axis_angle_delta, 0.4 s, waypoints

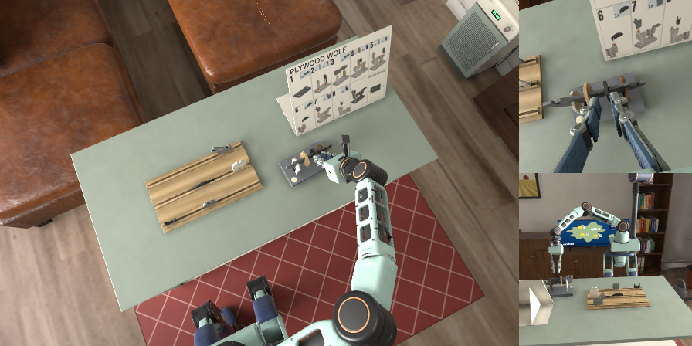R 473 -530 167, 52 2 -86, 4 -100 0, 19. Base. Camera 270 -198 1153, 24 -11 -96, -43 -90 0

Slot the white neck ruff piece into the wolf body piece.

position: 1.1 7.2 2.7; rotation: 0.04 0.21 -0.98 24.1; gripper: 3.0
base: 0.0 0.0 0.0
